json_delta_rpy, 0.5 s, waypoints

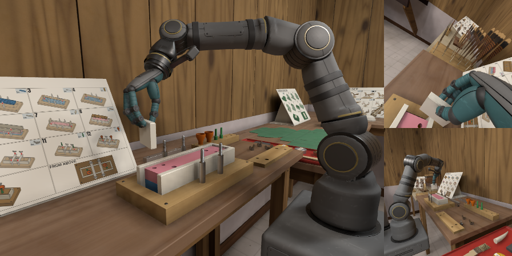R 369 329 169, -21 3 -98, 23 97 -2, 8, tips 13 28 104, 20 48 105, 5 48 105. Base. Camera -6 598 238, 66 -73 -18, -74 -67 -1

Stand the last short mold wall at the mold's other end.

{"arm": {"position": {"x": -20.5, "y": 10.8, "z": -38.0}, "rotation": {"roll": 1.8, "pitch": 2.1, "yaw": 13.3}, "grip": 0.00, "thumb": {"thumb_x": 0.9, "thumb_y": 10.5, "thumb_z": -3.3}, "index": {"index_x": -0.9, "index_y": -4.3, "index_z": -1.1}, "middle": {"middle_x": -0.1, "middle_y": -3.9, "middle_z": -1.6}}, "base": {"forward": 0.0, "left": -0.1, "turn_left": 0.0}}
